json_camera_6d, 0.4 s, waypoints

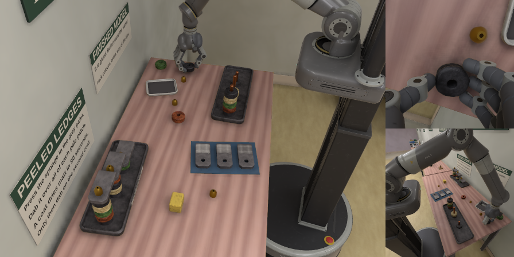R -15 -305 1749, -2 72 69, -98 11 -14, 50, tips 0 -34 175, 30 28 177, 0 39 178, -30 28 177. Base. Camera 1027, 2 -72 -69
{"arm": {"position": [-0.015, -0.305, 1.749], "rotation": [0.178, 0.683, -0.708, -0.984, 0.107, -0.144], "gripper": 0.050, "thumb": [0.000, -0.034, 0.175], "index": [0.030, 0.028, 0.177], "middle": [0.000, 0.039, 0.178], "ring": [-0.030, 0.028, 0.177]}, "base": [0.000, 0.000, 0.000]}

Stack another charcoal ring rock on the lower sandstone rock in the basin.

{"arm": {"position": [0.021, -0.323, 1.682], "rotation": [0.177, 0.683, -0.709, -0.984, 0.107, -0.143], "gripper": 0.035, "thumb": [0.000, -0.026, 0.173], "index": [0.030, 0.027, 0.177], "middle": [0.000, 0.026, 0.176], "ring": [-0.030, 0.028, 0.177]}, "base": [0.000, 0.000, 0.000]}
